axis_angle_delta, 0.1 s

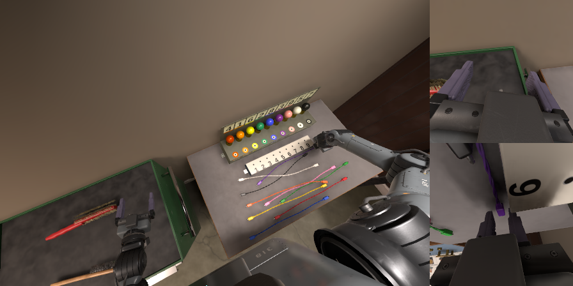R 240 -751 31, -1 -53 -85, 100 -2 0, 26. L 351 246 265, 91 -12 -40, -21 -96 -18, 94. Base. Head -25 68. Camera 211 -24 904, 33 -16 -93, -42 -91 0

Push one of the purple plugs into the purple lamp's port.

right position: 0.0 0.1 -1.1; rotation: -0.77 -0.28 0.58 0.9
left position: 0.0 0.0 0.0
base: 0.0 0.0 0.0
head: 0.1 0.0
